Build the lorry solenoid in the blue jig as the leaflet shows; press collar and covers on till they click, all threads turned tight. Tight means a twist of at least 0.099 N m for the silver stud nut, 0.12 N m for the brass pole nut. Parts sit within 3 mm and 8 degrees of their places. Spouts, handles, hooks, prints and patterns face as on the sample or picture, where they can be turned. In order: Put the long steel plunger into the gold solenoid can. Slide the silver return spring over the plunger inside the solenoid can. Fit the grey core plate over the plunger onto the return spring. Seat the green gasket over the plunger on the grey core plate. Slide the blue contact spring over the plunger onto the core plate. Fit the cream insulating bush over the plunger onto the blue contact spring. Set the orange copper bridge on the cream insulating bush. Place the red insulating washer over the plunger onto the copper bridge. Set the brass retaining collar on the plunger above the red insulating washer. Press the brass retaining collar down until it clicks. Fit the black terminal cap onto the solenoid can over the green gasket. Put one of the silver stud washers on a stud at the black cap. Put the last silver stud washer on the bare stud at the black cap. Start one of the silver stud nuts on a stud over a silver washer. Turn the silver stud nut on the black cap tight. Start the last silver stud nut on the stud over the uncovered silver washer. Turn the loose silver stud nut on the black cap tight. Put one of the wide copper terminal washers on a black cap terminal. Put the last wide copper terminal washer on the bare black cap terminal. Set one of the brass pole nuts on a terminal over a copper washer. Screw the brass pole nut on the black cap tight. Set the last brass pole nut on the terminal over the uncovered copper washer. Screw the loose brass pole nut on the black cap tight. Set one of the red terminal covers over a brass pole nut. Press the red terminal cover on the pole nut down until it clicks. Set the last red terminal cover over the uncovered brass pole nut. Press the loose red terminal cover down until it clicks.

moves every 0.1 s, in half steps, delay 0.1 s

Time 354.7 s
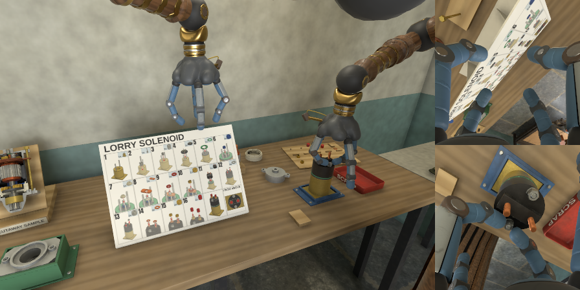C525 R591609427494600499599506512016t500483663i621500675m501518662r382500676e680512482 L484563424500600500599500516083t500551679i552500679m500449678r448500679e441471331

Ri518500488r481500489
Ri516500489r480500488
Ri513500490r485500489
Ri508500493r491500493
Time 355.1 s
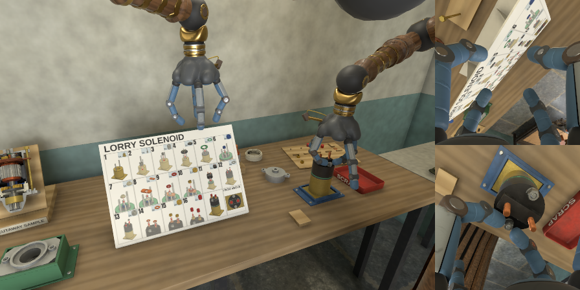C525 R591609427494600499599506512017t500482663i638500664m500518663r361500664e680512482 L484563424500600500599500516083t500551679i552500679m500449678r448500679e441471331

Ri506500495r496500496
R502500499501492498500r495500496
R502500499501482496500
R502498499501484496500t500505500m500495500
